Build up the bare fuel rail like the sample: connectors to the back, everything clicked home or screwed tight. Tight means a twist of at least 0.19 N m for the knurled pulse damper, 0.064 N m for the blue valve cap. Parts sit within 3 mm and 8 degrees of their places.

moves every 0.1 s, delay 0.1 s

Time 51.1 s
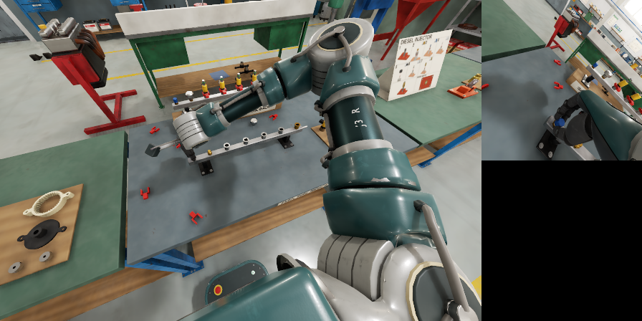C554 R454613340500600500447500585010t515534625i524557626m507559626r490540566l479539559e543530329

R500500498500501500500t502519493i498491496m499489495r500500497l500500497
R500499498501502500500t503521492i497490496m499488495
Rr500500497l501501497
R499499499500501500500i498490496m499488494r500500497
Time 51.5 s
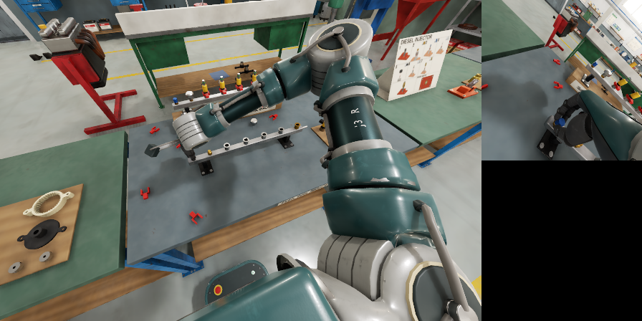C554 R454613340500600500449500586007t515536624i524556625m506559626r490540563l479540557e542530329

R500499499500501500500t503521492i498489496m499487494r500500497l501501498
R500499499500503500500t503522491r500500497l500500498
R500499499500508500500m500487494l500500498e493498500
R500499499500514500500r500501497l500500498
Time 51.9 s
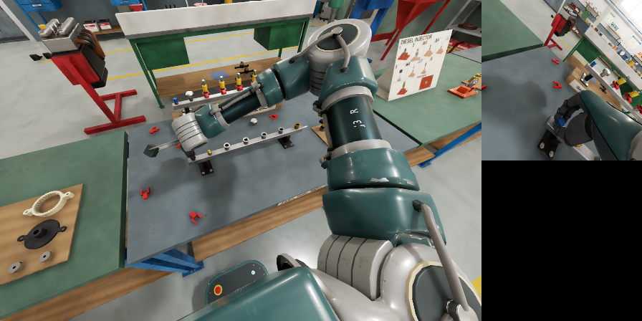C554 R454613340500600500452500588006t514536624i524556625m505558626r490540559l479541554e541530329

R500499499501522500500i497489495l500501498
R500499499501528500500e475501500
R500499499500531500500r499501499l500501499
R501498499500532500500
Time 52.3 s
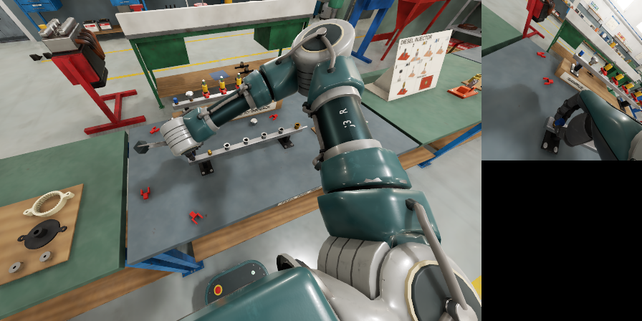C554 R454613340500600500484500599006t512536624i523556625m507558626r490541557l479541552e532531329

R501498499501532499500t508522491i498489496r500501499e471504498
R501498499501531499500
R502498499501531500500
R502498499500532500500t509523491i498491496m498485492r499501499e478506497
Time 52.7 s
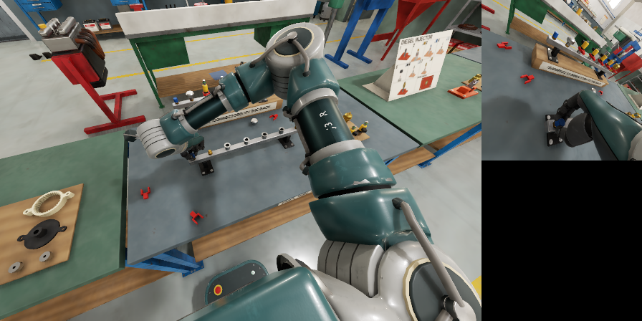C554 R454613340500600500531500595006t511536624i524554625m507559626r490542556l478542551e521533329

R503498499500532500500
R503498499500532500500
R502498499500532499500t510522491m501488494
R502498499500531500500
